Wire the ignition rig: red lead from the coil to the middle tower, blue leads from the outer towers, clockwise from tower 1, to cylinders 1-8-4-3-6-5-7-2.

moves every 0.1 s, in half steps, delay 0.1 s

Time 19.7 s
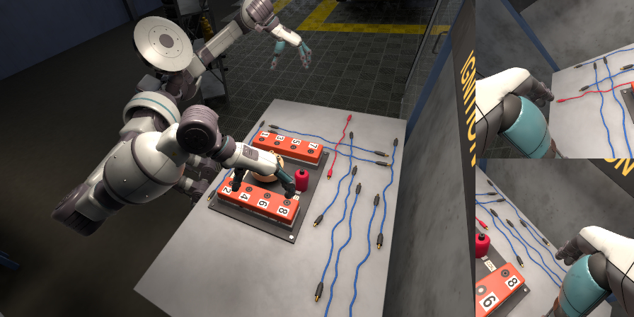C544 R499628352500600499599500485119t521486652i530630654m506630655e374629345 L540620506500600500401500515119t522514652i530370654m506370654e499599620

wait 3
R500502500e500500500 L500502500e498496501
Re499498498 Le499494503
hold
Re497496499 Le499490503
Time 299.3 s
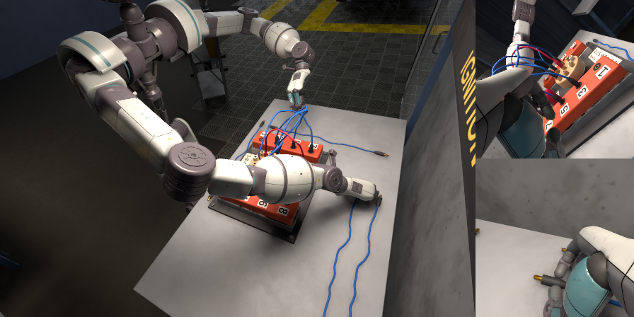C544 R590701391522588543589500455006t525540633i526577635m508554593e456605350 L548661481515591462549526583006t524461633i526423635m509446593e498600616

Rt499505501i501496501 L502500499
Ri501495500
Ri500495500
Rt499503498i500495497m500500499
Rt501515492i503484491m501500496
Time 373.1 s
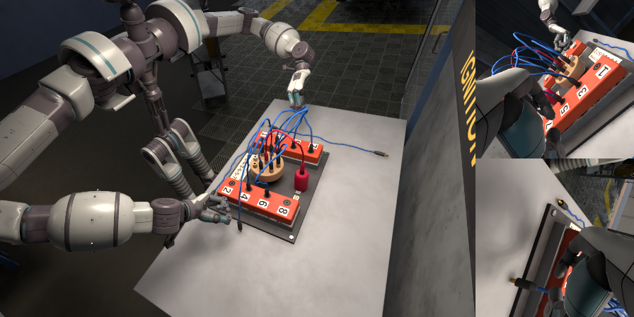C544 R471679363587550500482532593007t524539633i526578635m508554593e336585318 L548661480515591462549527583006t524461633i526423635m509446593e498600616

R502520499501496494500e498524504
R500518500499496496500e494528506
R498512501501498497500e493518504
R499504498
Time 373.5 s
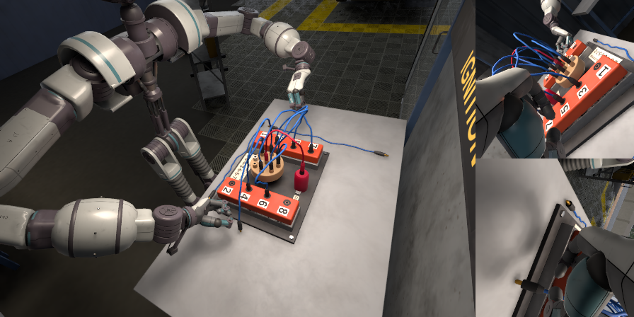C544 R471683363588547503480532593007t524539633i526578635m508554593e336589319 L548661481515591462549527583006t524461633i526423635m509446593e498600616

hold
hold
R507514496
R512528490499500503500
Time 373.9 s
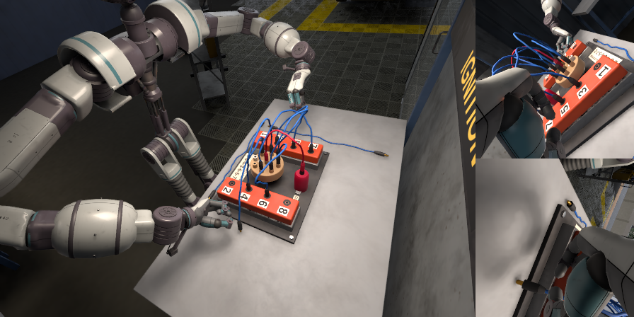C544 R471683363589546503481532593007t524539633i526578635m508554593e336589319 L548661481515591462549526583006t524461633i526423635m509446593e498600616

R517538486501500504500
R521536489501500504500
R524526494
R523514499499500503500
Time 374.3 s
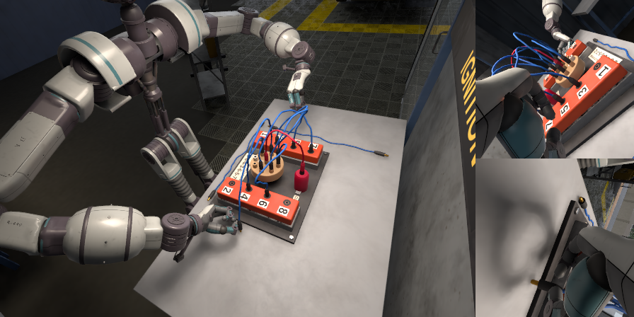C544 R475691360587549503480531593007t524539633i526578635m508554593e340594318 L548661480515591462549526583006t524461633i526423635m509446593e498600616

R520506501
R516502502
R508500502
R503500501
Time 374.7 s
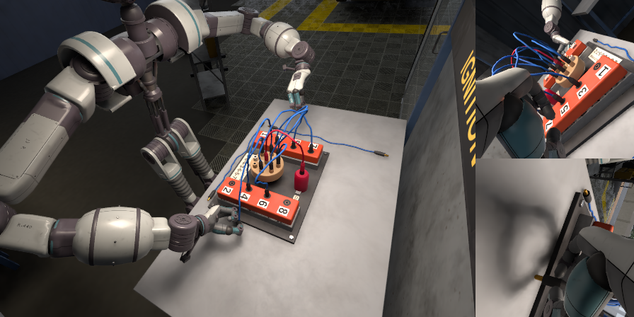C544 R479692361587549503479531593007t524539633i526578635m508554593e345597318 L548661481515591462549526583006t524461633i526423635m509446593e498600616

hold
hold
Rt500503500i500497500
Rt500504500i500496500
Rt500504500i500496500
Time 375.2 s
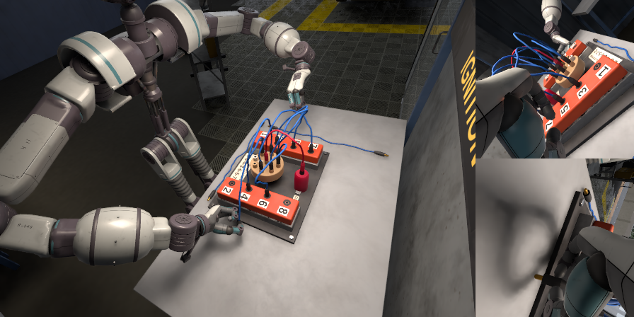C544 R479692361587549503480531593005t524540633i526577635m508554593e345597318 L548661481515591462549526583006t524461633i526423635m509446593e498600616

Rt500503500i501496500
Rt501509495i502491495m500500498
Rt503520489i504481489m500499496
Rt505528482i506474482
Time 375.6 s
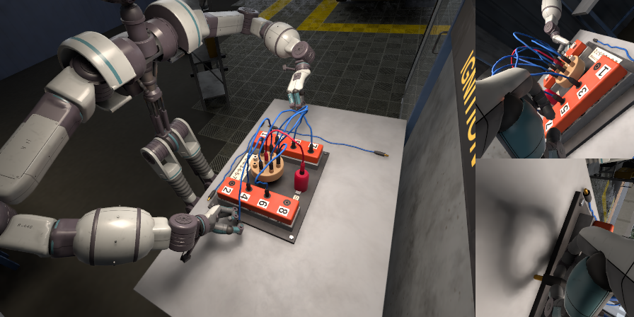C544 R479692361587549503480531593001t524543633i527573634m508554592e345597318 L548661481515591462549526583006t524461633i526423635m509446593e498600616

Rt504527484i505475484m500500496
Rt505528484i506474484m500500496
Rm500500496
Rt505527484m500500496
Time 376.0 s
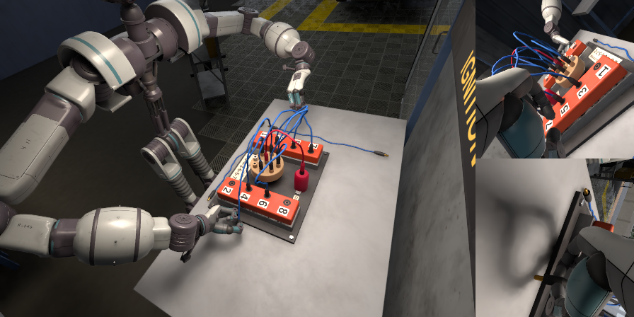C544 R479692361587549503480531593000t523544632i527573634m509554586e345597318 L548661481515591462549526583006t524461633i526423635m509446593e498600616

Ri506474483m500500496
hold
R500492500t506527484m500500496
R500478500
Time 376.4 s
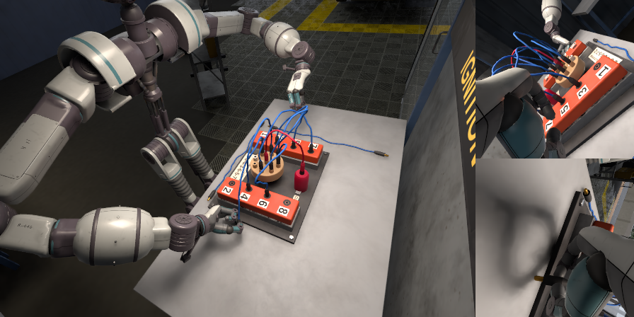C544 R479692361587549503480531593000t523545632i527573634m509554582e345597318 L548661481515591462549526583006t524461633i526423635m509446593e498600616

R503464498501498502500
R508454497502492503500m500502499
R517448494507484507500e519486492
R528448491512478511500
